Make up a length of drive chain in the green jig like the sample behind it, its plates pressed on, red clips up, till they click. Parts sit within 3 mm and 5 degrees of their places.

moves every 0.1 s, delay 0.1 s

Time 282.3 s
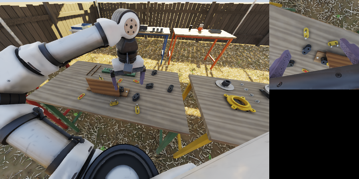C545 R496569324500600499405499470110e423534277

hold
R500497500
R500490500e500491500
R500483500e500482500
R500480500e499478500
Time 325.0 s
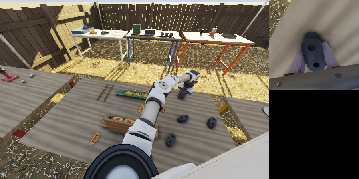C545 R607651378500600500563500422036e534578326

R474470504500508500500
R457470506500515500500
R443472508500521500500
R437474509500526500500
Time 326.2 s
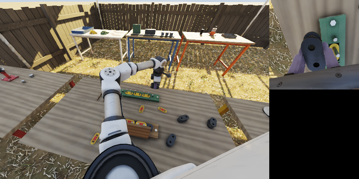C545 R543630387500600501482501402036e474563330

R484499502
hold
R500499500500500501500
hold
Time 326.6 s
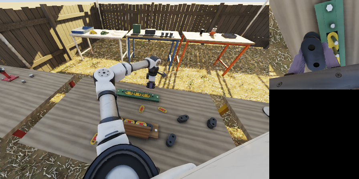C545 R537630388500600500480500402036e468563329

hold
R497499492
R493499481
R488499469
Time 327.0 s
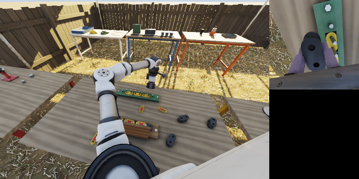C545 R536630386499600501480500402036e468562328

R485499460
R484499457499500500500
R485498459
R489499468
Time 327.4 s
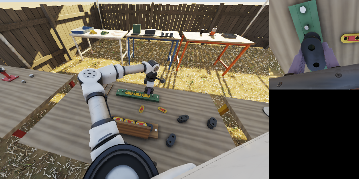C545 R530630370500600501480501402036e456560323

R492499477
R496499488
hold
hold
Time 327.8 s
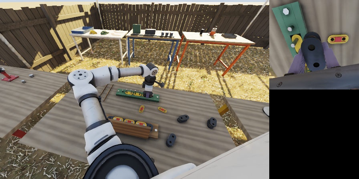C545 R527630362500600500480500402036e449558319

hold
R506500509500501500500
R513501518
R520503526500501500500
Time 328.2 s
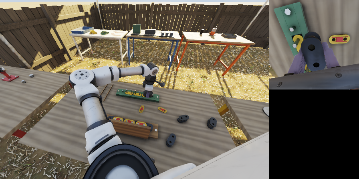C545 R529630365500600500479500402036e450558319

R521504527
R516507521
R509510512
R503508505
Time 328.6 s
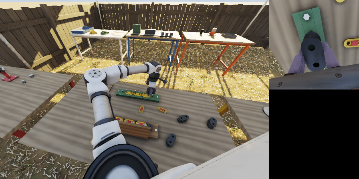C545 R536632374500600500478499402036e460561325

hold
hold
hold
R500501499
R500503499
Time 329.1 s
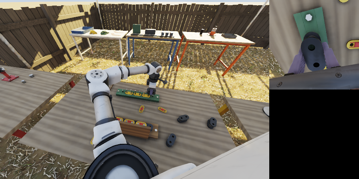C545 R536634374500600500478500402036e461562326

R500505499
R500505500
R500503500
hold
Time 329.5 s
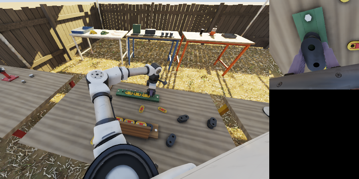C545 R536636374500600500478500402036e461563326

hold
R500505500
R500511500
R500516500
R500517500
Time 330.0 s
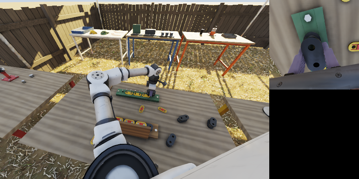C545 R536639374500600500478500402036e461565326

R500516500
R500513500
hold
R499502500
